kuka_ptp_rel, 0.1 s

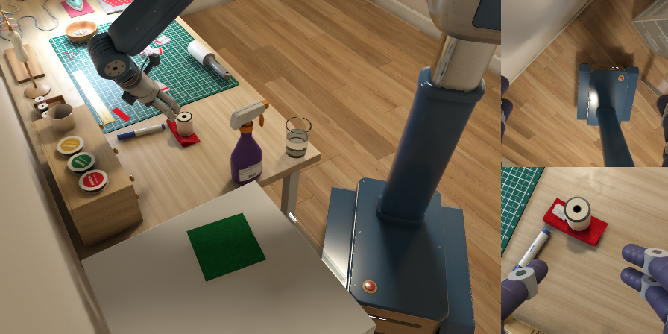R joints 104 70 44 -34 -74 -122, 233 -728 161, -45 15 -88, 32 95 -1, 66, tips 0 -42 146, 12 41 147, -12 41 146. L joints 158 0 93 0 -64 90, 545 225 485, 0 0 -100, 0 -100 0, 126, tips 0 75 145, 12 -74 147, -12 -74 147. Torso joints 838. Camera 1030 -306 859, -67 -16 -72, -23 97 0

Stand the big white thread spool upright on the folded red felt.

END
